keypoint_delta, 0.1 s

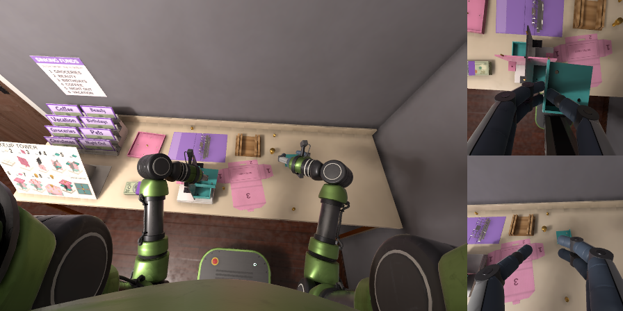R 233 704 407, -1 71 71, 100 -1 2, 39, tips 0 -29 146, 12 28 147, -12 28 147. L -144 718 314, 3 96 29, 100 0 -10, 0, tips 0 8 145, 12 -7 146, -12 -8 146. Base. Camera 1006, 0 87 50, 100 0 0

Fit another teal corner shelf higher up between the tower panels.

R500500500505500500496500500t500500500i500500500m500500500 L426503502496501500496501500t500487494i500511495m500511495 B500500500
